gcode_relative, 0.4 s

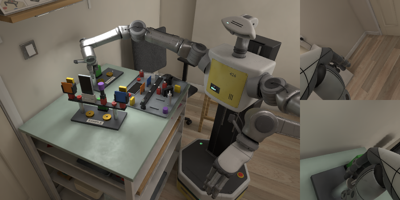R 556 -742 98, 0 0 -100, -51 -86 0, 22, tips 15 30 134, 26 69 136, 6 69 135, -11 45 62. L 604 338 233, 0 0 -100, -100 0 0, 104, tips 9 10 133, 25 -112 135, 6 -113 135, -11 -113 131. Base. Camera 1037 518 872, -49 -63 -61, -79 61 0

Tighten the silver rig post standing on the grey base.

T1 G91 G1 X-0.3 Y-0.1 Z0.5 A-0.1 B0.0 C46.8 S30.6
T1 M100 (thumb) -1.0 -5.1 -0.6
T1 M100 (index) 0.0 3.4 0.0
T1 M100 (middle) 0.0 4.5 0.2
T1 M100 (ring) -0.1 -0.9 2.2
T2 G91 G1 X-0.7 Y0.1 Z0.4
